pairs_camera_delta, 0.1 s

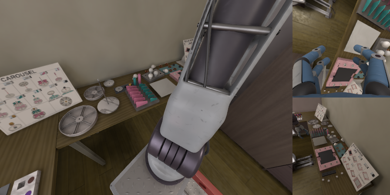R 274 -110 633, -12 53 84, -77 -58 26, 73, tips 18 -48 147, 18 40 147, -18 40 147, -18 -40 147. Base. Camera 571, 0 -70 -72

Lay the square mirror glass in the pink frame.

position x=-4 y=+6 z=+10 rotation rx=+0.2 ry=+8.7 rz=+17.3 grip=-18 thumb thumb_x=+0 thumb_y=+9 thumb_z=+0 index index_x=+0 index_y=-12 index_z=+0 middle middle_x=+0 middle_y=-12 middle_z=+0 ring ring_x=+0 ring_y=+12 ring_z=+0 | base forward=+0 left=+0 turn_left=+0.0
